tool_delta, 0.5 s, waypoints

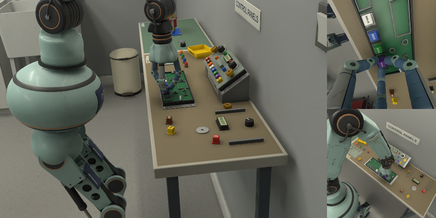R -27 497 1203, 0 100 0, 75 0 -67, 15, tips 0 -15 146, 13 7 145, -14 8 146. Base. Camera 542, -3 43 90, 100 7 0

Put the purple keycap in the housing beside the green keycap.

R501503508520500498486t500508497i492495496m509494495 B500500500
